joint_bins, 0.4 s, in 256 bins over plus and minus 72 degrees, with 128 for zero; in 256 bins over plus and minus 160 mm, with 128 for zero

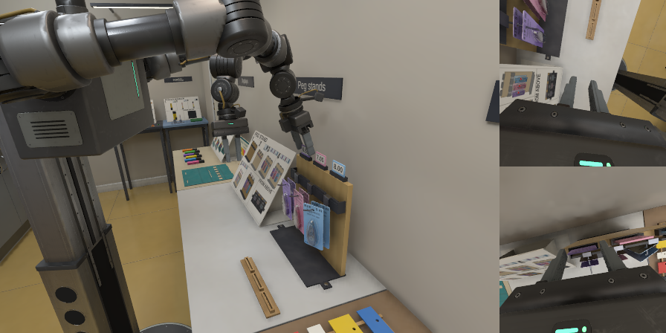R joints 100 -8 -107 69 -67 -2 -27, 618 62 310, 33 9 -94, 27 -96 0, 62. L joints 102 22 -110 131 -58 -9 -57, 395 86 282, 6 -25 -97, -96 -28 1, 24. Torso joints 936. Base. Camera 448 -710 543, 0 94 -34, 100 -2 -5

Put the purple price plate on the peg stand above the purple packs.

131 130 131 134 125 128 131 144 128 128 128 128 128 128 128 55 128 128 128 128
